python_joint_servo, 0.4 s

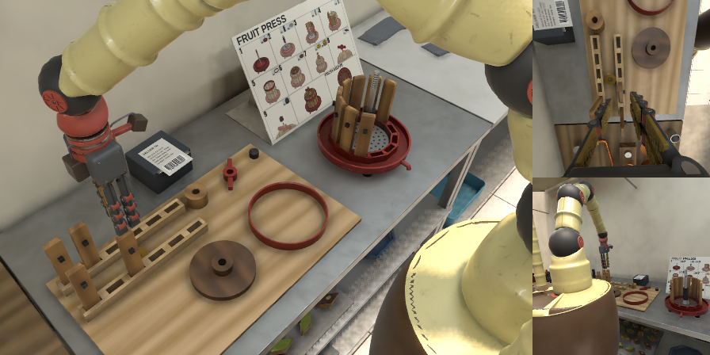R joints -35 28 28 74 0 50 -63, 572 380 219, -1 -1 -100, -99 -14 1, 36. Torso joints 343. Base. Camera -13 509 884, 54 -43 -72, -61 -79 1
arm.servo_j([-0.610, 0.496, 0.490, 1.294, -0.003, 0.869, -1.102])
arm.gripper.move(0.036)
torso.move(0.343)
base.move(0.000, 0.000, 0.000)

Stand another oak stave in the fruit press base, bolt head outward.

arm.servo_j([-0.614, 0.506, 0.499, 1.291, 0.000, 0.841, -1.105])
